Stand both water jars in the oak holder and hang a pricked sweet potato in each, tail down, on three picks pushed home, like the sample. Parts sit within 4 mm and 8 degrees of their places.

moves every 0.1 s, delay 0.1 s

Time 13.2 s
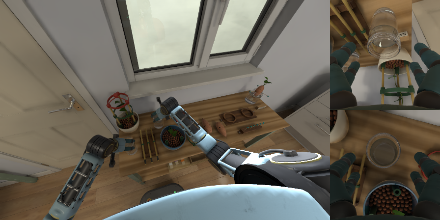C551 R493650359477589538586501551092t519446631i519554631m481554631r481446631e556615282 L443649309500592539400500501091t519554631i519447631m481447631r481553631e416616218

R496514503 L502516503e506502499
R494523506501500499500 L502525506e508503500
R493529508t500506500i500494500m500494500r500507500 L502530508t500494500i500506500m500506500r500494500
R492531509t500512500i500488500m500488500r500513500 L501532510t500488500i500512500m500512500r500488500
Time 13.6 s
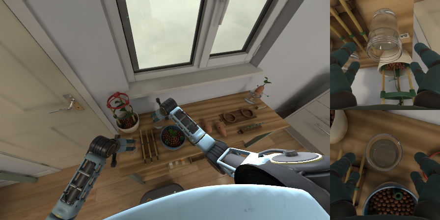C551 R491656361477589538586500551091t519446631i519554631m481554631r481446631e554614282 L444656310500592539400500501091t519554631i519447631m481447631r481553631e418617218

R493530510t500512500r500513500 L501531511t500488500i500512500m500512500r500488500
R494525510t500511500i500489500m500489500r500512500 L501527510t500489500i500512500m500512500r500488500
R496520508t500501500i500499500m500499500r500502500 L501520507t500497500i500505500m500505500r500495500
R498512504t500511499i500483499m500484499r500516499 L501512504t500490499i500517499m500519499r500481499
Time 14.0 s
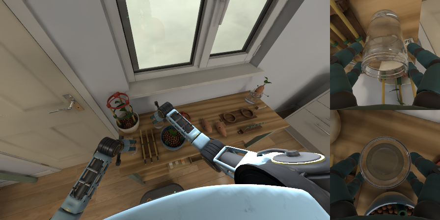C551 R489666364478589539586499551070t519457631i519544631m481542631r481460631e550613284 L444666314500592539400500501065t519540631i519459631m481457631r481543631e420617220

Rt500522497i500465494m500467494r500533493 Lt500479496i500533493m500536493r500464493
Rt500530494i500454487m500455487r500545486 L500503502500500499500t500470493i500544486m500546486r500454486
Lr500454486
R501502500
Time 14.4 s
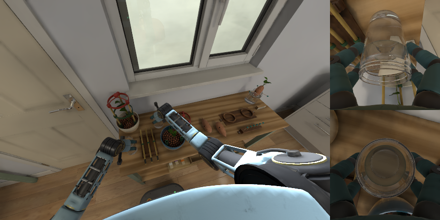C551 R488668366478589539586499551065t519460631i519542631m481540631r481461631e549612286 L444668316501592539400500501061t519538630i519461631m481459631r481541631e420617222

Lt499473494
R501501499 L500501499
R501494498 L499494498
R501485498e506500502 L499484498
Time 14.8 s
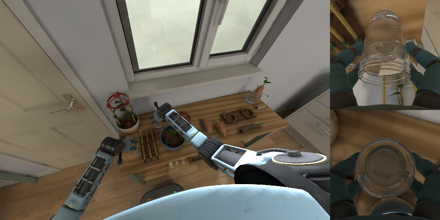C551 R488667366477589539586500551065t519460631i519541631m481540631r481461631e549612285 L444667316501592539400500501060t519538630i519461631m481459631r481541631e420617221

R501474498 L499473498
R501463499 L501463499
R502458498 L504456501
R503451499500501500500 L508452506501502500500
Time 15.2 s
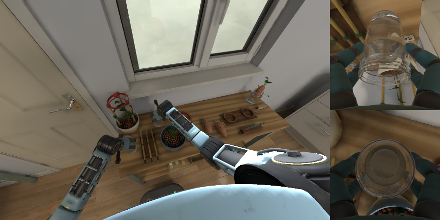C551 R488659365478589539586499551065t519460631i519541631m481540631r481461631e551612285 L444659315501592539400501501060t519538630i519461631m481459631r481541631e419617221

R507446502500503500500 L516451516501504500500e508499531
R512441503500504500500 L523453525500506500500
R520442500501505500500 L530456533500507500500
R527443494501505500500 L533459537500508500500
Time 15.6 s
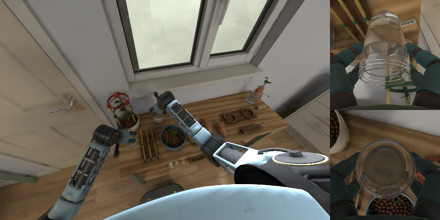C551 R490644366479590539587499549065t519460631i519541631m481540631r481461631e552611287 L448645320502592539400501504060t519538630i519461631m481459631r481541631e421617230

R534449486501505500500e518499502 L535460538501508500500
R538455480500505500500 L535462537501507500500
R537467475 L532464533501506500500
R533477474500503500500 L527468528501505499500
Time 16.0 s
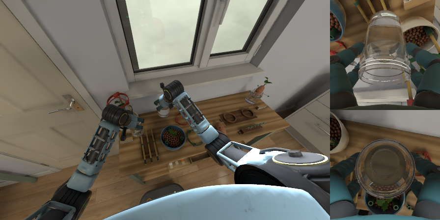C551 R502625361481589541590499543065t519460631i519541631m481540631r481461631e559611286 L461631335506592538401500514060t519538630i519461631m481459631r481541631e429611252

R525488476 L520473521501504499500
R518495480 L514479514
R510498487 L507487507
L502493502
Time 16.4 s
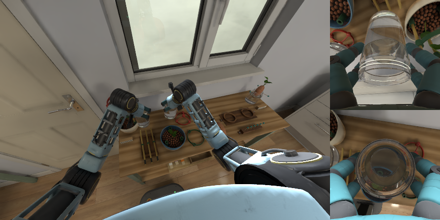C551 R510622354482589542591499541065t519460631i519541631m481540631r481461631e564614282 L468623343508592538402501519060t519538630i519461631m481459631r481541631e433607260

hold
hold
hold
hold
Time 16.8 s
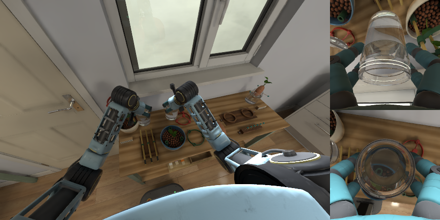C551 R511622353482589541591499541065t519460631i519541631m481540631r481461631e564614282 L468622343508592538402501518060t519538630i519461631m481459631r481541631e433607261

B500497500
B499492500
B499487501
B499481501
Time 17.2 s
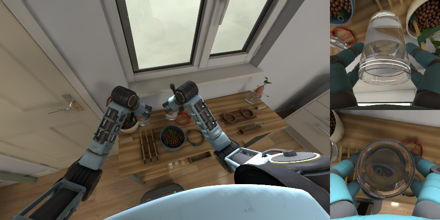C551 R512622353482589541591499541065t519460631i519541631m481540631r481461631e566614282 L469622343508592538402501518060t519538630i519461631m481459631r481541631e435607261

B498475501
B497470501
B497466501
B497461502
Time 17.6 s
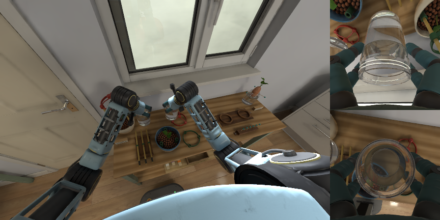C551 R511622353482589541591499541065t519460631i519541631m481540631r481461631e567614282 L468622343508592538402501518060t519538630i519461631m481459631r481541631e436607261

B497456502
B496451502
B496448502
B496444502
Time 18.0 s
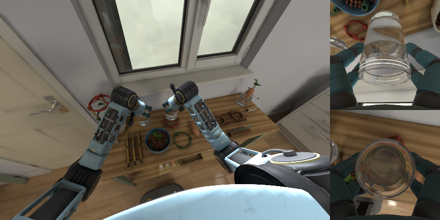C551 R511622353482589541591499541065t519460631i519541631m481540631r481461631e568614282 L468623343508592538402501518060t519538630i519461631m481459631r481541631e437607261

B496441502
B495438503
B495436503
B495434503
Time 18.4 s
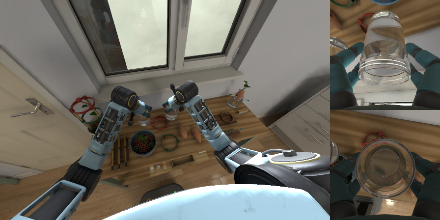C551 R511622353482589541591499541065t519460631i519541631m481540631r481461631e565614282 L468622343508592538402501518060t519538630i519461631m481459631r481541631e434607261

B495433503
B494432503
B494431503
B495431503
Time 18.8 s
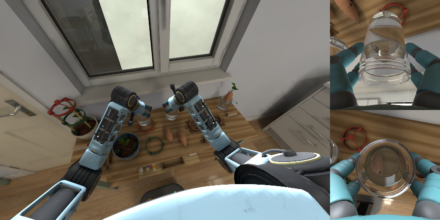C551 R511622353482589541591499541065t519460631i519541631m481540631r481461631e568614282 L468622343508592538402501518060t519538630i519461631m481459631r481541631e437607261

B495431503
Ri501456487m501457487r501543486 B495432503
Ri501456487m501457487r501543486 B494433503
Ri501456487m501457487r501543486 B495435502
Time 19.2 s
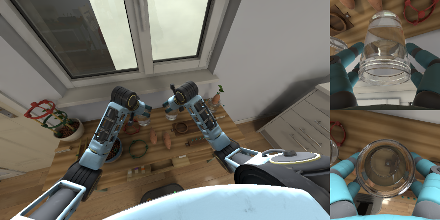C551 R511622353482589541591499541065t519460631i519541631m481540631r481461631e564614282 L468622343508592538402501518060t519538630i519461631m481459631r481541631e433607261

Ri501456487m501457487r501543486 B495438502
Ri501456487m501457487r501543486 B495441502
Ri501456487m501457487r501543486 B495443503
Ri501456487m501457487r501543486 B496446503
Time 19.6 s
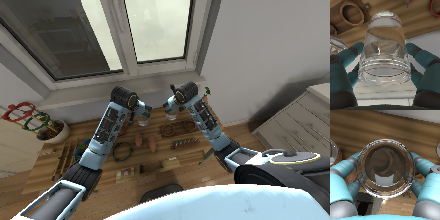C551 R511622353482589541591499541065t519460631i519541631m481540631r481461631e567614282 L468622343508592538402501518060t519538630i519461631m481459631r481541631e436607261

Ri501456487m501457487r501543486 B497450502
Ri501456487m501457487r501543486 B497455502
Ri502456487m502457487r501543486 B497459502
Ri502456487m502457487r502543486 B497464502
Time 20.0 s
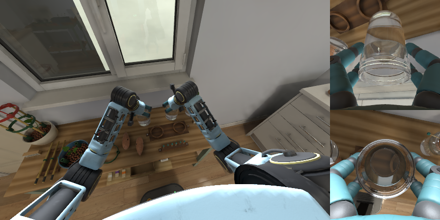C551 R511622353482589541591499541065t519460631i519541631m481540631r481461631e565614282 L468622343508592538402501518060t519538630i519461631m481459631r481541631e434607261

Ri502456487m502457487r502543486 B497468501
Ri502456487m502457487r502543486 L499497497 B498474501
Ri502456487m502457487r502543486 B498479501
Ri502456487m502457487r502543486 B499485500
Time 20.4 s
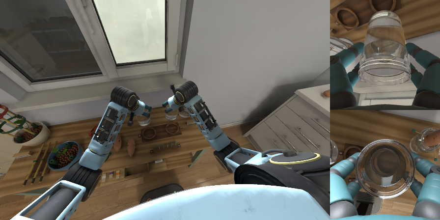C551 R511622353482589541591499541065t519460631i519541631m481540631r481461631e564614282 L468622343508592538402501518060t519538630i519461631m481459631r481541631e433607261

Ri502456487m502457487r502543486 B499490500
Ri502456487m502457487r502543486
Ri502456487m502457487r502543486
Ri502456487m502457487r502543486
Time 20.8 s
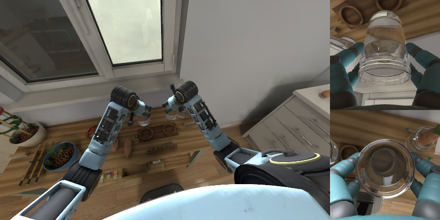C551 R511622353482589541591499541065t519460631i519541631m481540631r481461631e563614281 L468622343508592538402501518060t519538630i519461631m481459631r481541631e432607260

Ri502456487m502457487r502543486
Ri502456487m502457487r502543486
Ri502456487m502457487r502543486
Ri502456487m502457487r502543486
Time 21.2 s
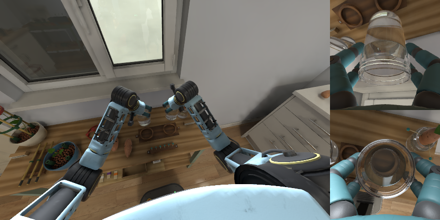C551 R511622353482589541591499541065t519460631i519541631m481540631r481461631e564614282 L468622343508592538402501518060t519538630i519461631m481459631r481541631e433607261

Ri502456487m502457487r502543486
Ri502456487m502457487r502543486
Ri502456487m502457487r502543486
Ri502456487m502457487r502543486
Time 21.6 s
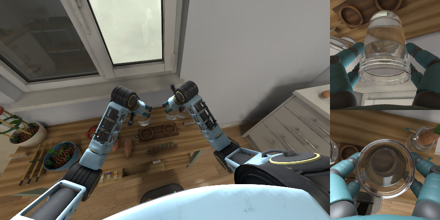C551 R511622353482589541591499541065t519460631i519541631m481540631r481461631e564614282 L468622343508592538402501518060t519538630i519461631m481459631r481541631e433607261

Ri502456487m502457487r502543486
Ri502456487m502457487r502543486
R500500497i502456487m502457487r502543486 L500500497
R500505497i502456487m502457487r502543486 L499505497
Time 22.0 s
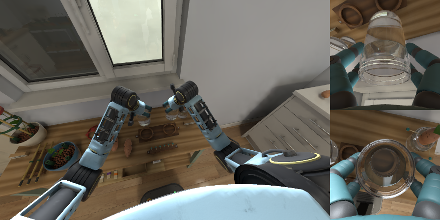C551 R511622353482589541591499541065t519460631i519541631m481540631r481461631e564614281 L468622343508592538402501518060t519538630i519461631m481459631r481541631e433607261

R500512497i502456487m502457487r502543486 L499512497
R499518498i502456487m502457487r502543486 L499518498
R499523497500500500500i502456487m502457487r502543486 L499523498
R498528497i502456487m502457487r502543486 L498527497
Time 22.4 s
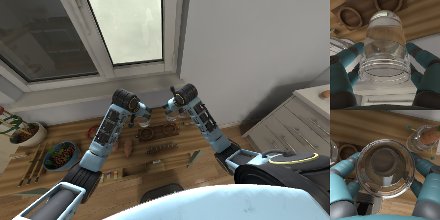C551 R511628353482589541591499541065t519460631i519541631m481540631r481461631e565615279 L468628343508592538402501518060t519538630i519461631m481459631r481541631e433608258

R498531497499500500500i502456487m502457487r502543486 L497532496
R498535496i502456487m502457487r502543486 L497534496500500501500
R497536496499500500500i502456487m502457487r502543486 L497537496t500474495i501543486m501545485r501455486
R497538496i502456487m502457487r502543486 L497537497
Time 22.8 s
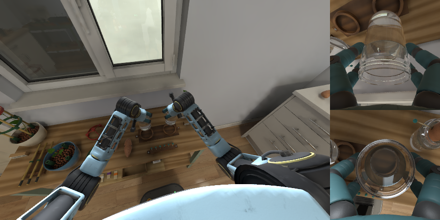C551 R510640353482590540591500541065t519460631i519541631m481540631r481461631e566616274 L467640343508592538402501518060t519538630i519461631m481459631r481541631e432611254

R498537496499500500500i502456487m502457487r502543486e502502493 L497537497
R498535496i502456487m502457487r502543486 L497535497
R499532497i502456487m502457487r502543486 L498532497
R500529497i502456487m502457487r502543486 L498529497
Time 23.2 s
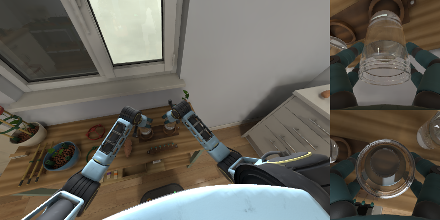C551 R509653352482590539591500541065t519460631i519541631m481540631r481461631e566617271 L466653343507592538402500518060t519538630i519461631m481459631r481541631e432612251

R500524498i502456487m502457487r502543486 L499524497
R500520498t499528495i502456487m502457487r502543486 L500520497
R500516498i502456487m502457487r502543486 L500515498
R500512497i503456487m503457487r502543486 L500512498i501542486m501545485r501455486
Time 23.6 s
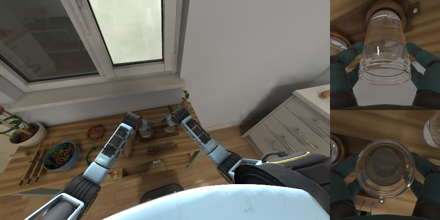C551 R509663353482590539591500541065t519460631i519541631m481540631r481461631e566618270 L466663343507592538402500518060t519538630i519461631m481459631r481541631e433613250

R500507497i503456487m503457487r502543486 L500507498i501543486m501545485r501455486
Ri503456487m503457487r502543486 Li501543486m501545485r501455486
R500499498i503456487m503457487r503543486 Li501543486m501545485r501455486
Ri503456487m503457487r503543486 L499498498i501542486m501545485r501455486
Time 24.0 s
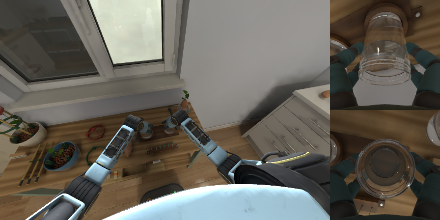C551 R509666352482590539591500541065t519460631i519541631m481540631r481461631e566618269 L466666343507592538402500518060t519538630i519461631m481459631r481541631e433613250

Ri503456487m503457487r503543486 Li501542486m501545485r501455486
Ri503456487m503457487r503543486 Lt499474495i501543486m501545485r501455486
R500500499t499516498i502474496m502475496r502525495 L499500499t499485499i501525496m501526496r501474496
Rt500501500i500498500m500498500r500502500 Lt500499500i500502500m500503500r500498500
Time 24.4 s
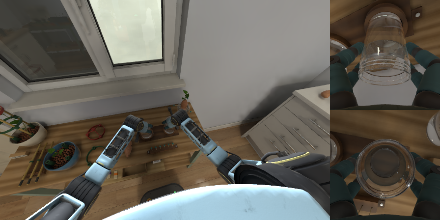C551 R509666352482590539591500541065t519460631i519541631m481540631r481461631e566618270 L466666343507592538402500518061t519538630i519461631m481459631r481541631e433613250

Rt500498500i500502500m500502500r500498500 Lt500502500i500498500m500498500r500502500
Rt500496500i500504500m500504500r500496500 L500500498t500504500i500496500m500496500r500504500
Rt500492500i500509500m500509500r500491500 Lt500510500i500492500m500492500r500508500
Rt500490500i500511500m500510500r500488500 Lt500512500i500488500m500489500r500511500
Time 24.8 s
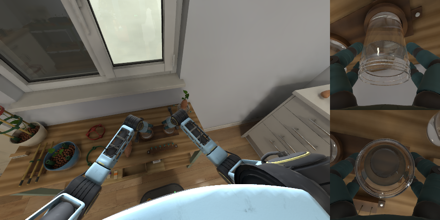C551 R509666353482590539591500541072t519456631i519545631m481543631r481457631e566618270 L466666343507592538402500518068t519542631i519458631m481455631r481544631e433613251

Rt500493500i500506500m500507500r500492500 Lt500508500i500492500m500493500r500506500
Rt500498500i500501500 Lm500498500
hold
hold
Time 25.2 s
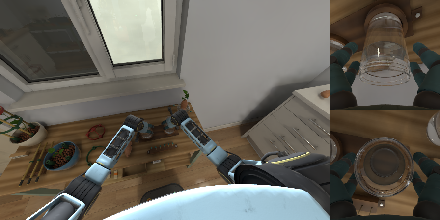C551 R509666353482590539591500541087t519448631i519552631m481551631r481449631e566618270 L466666343507592538402500518086t519551631i519449631m481448631r481551631e433613251

Rr500501500
Lt499500500
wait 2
R502489494 L499489495
R504477489t500507500i500495499m500495499r500506500 L498478490t500494500i500506500m500505500r500494500
R507462482500500504500t500513500i500489499m500489499r500512500 L495464484i500510500m500511500r500490500e493503490
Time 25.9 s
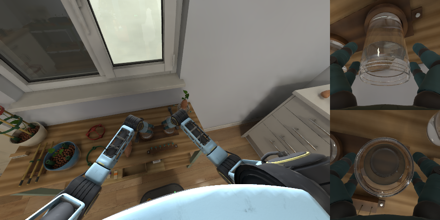C551 R510665352482590539591500541086t519449631i519551631m481551631r481449631e567618269 L466665342507592538402500518086t518551631i519449631m481448631r481551631e432613250

R509454475500500511500t500513500i500489500m500489500r500512500 L492457480t500494500i500505500r500495500e490503489
R511451464498500527500t500512500i500487500m500488500r500512500 L480461479499499500500t500494500i500505500m500504500r500495500
R510454453496500542500t500505500i500494500m500495500r500505500 L467471480497497500500t500498500i500502500r500498500
R508464444492499553500t500504500i500495500m500495500r500505500 L450485482492493500500t500492500i500513499m500511499r500487499
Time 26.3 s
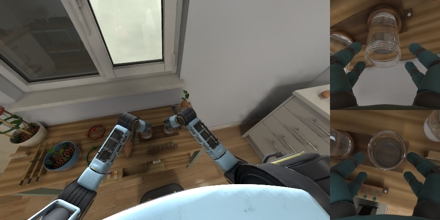C551 R512650343465586538589518541058t519464631i519538631m481539631r481462631e576618257 L462652336507592538402500518071t518543631i519456631m481457631r481544631e427614245

R506473439490498557500t500501500i500499500m500499500r500501500 L436496484487489499500t500498500i500502500m500502500r500498500
R504478440488497555500t500507499i500490499m500489499r500511499 L427505488483485499500t500492500i500510499m500511499r500490499
R503479446488496550500t500501500i500497500m500496500r500503500 L424511492480482499500t500502500i500496500m500497500r500504500
R502480457490496538500t500508499i500488498m500489498r500511498 L425516493479480500500
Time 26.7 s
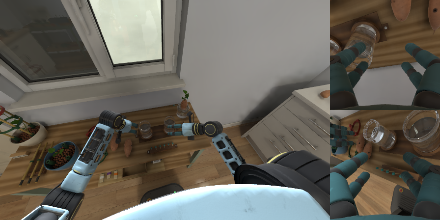C551 R513639322418551527558572537048t519469630i519533631m481533631r481468631e583613233 L440651331504597525400503504057t518537631i519464631m481464631r481536631e418612246

R501483469493496526500t500498500i500502500m500502500r500498500 L428520494480480501500e489487519
R500489482496498514500 L440526494484484502500
R500495491t500496501i500505501 L454531494489488502500i500499500r500501500
L473531496494493502500
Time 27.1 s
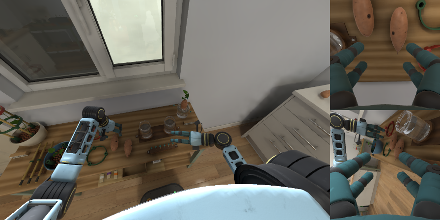C551 R513633312406527521533589532047t519468630i519532630m481532631r481469631e582610226 L417658329501600503402502482065t518541631i519459631m481460631r481541631e416608251

L487527497
L497517499
L500509499
hold
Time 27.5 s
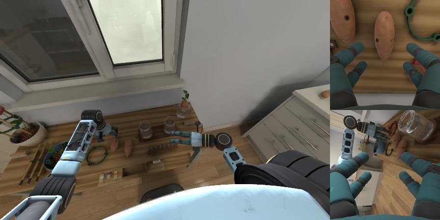C551 R513633312406526521532589532049t519467631i519533631m481533631r481468631e582610226 L412667328500600499403500478066t518541631i519459631m481460631r481541631e416607252

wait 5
R500500499 L500499499
hold
hold
R500500499 L500506499
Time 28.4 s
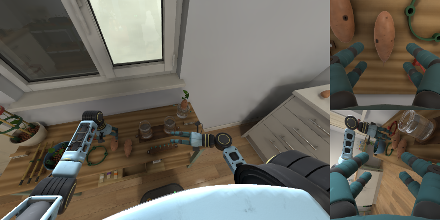C551 R513633312406526521532589532049t519467631i519533631m481533631r481468631e582610226 L412667328500600499403500478066t518541631i519459631m481460631r481541631e416607252

L501514500
L501523500
L501528500
L500531499
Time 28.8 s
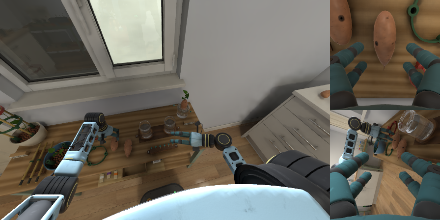C551 R513634312406526521532589532049t519467631i519533631m481533631r481468631e582610226 L412673328500600499403500478066t518541631i519459631m481460631r481541631e417607253

L500531499t500494500i500506500m500506500r500494500
L500526499501500500500t500487500i500512500m500512500r500488500
L501520499i500512500m500512500r500488500
L500512498t500488500i500512500m500512500r500488500
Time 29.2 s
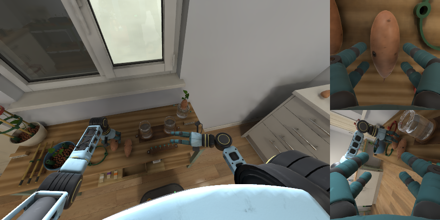C551 R513634312406526521532589532049t519467631i519533631m481533631r481468631e582610226 L412684328500600499403500478047t518531631i519468631m481468631r481532631e420607256

Li500512500m500511500r500488500
Lt500491498i500516497m500514497r500486497
L500501499t500480493i500532488m500528489r500474489
Lt500471488i500543479m500539480r500463481
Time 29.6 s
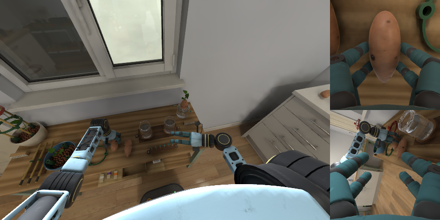C551 R513634312406526521532589532049t519467631i519533631m481533631r481468631e582610226 L412685328500600500403500478042t518528631i519470631m481474631r481524631e420607256

L500500499m500538480
L500492499r500465482
L501482499t500473490
L504472499501498499500t500475491i500539482m500534483r500469485
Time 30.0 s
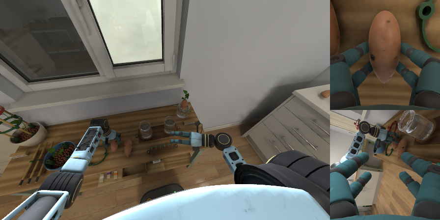C551 R513634312406526521532589532049t519467631i519533631m481533631r481468631e582610226 L412683328500600500403500478041t519528630i519471631m481475631r481524630e420607255

L509466498502495498500t500481494i500531488m500526489r500477490
L521464496503490496500t500478493i500535485m500530487r500473488
L535464494503485495500t500475491i500538482m500533484r500469485
L548467490504479493500t500472489i500542479m500537481r500465482
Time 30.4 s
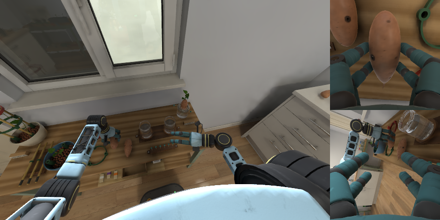C551 R513634312406526521532589532049t519467631i519533631m481533631r481468631e582610226 L418671327503600503405504468041t519528630i519471631m481475631r481524630e419610249

L556468487505474491500
L561469485505471489500
L562469484505469488500e537517475
L563470485504468486500
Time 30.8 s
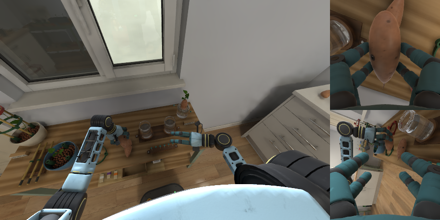C551 R513634312406526521532589532049t519467631i519533631m481533631r481468631e582610226 L438660323512599512422517440041t519528630i519471631m481475631r481524630e427616241

L563471486504467485500
L563472487503468484500
L563472489502470484500
L563473490501472484500
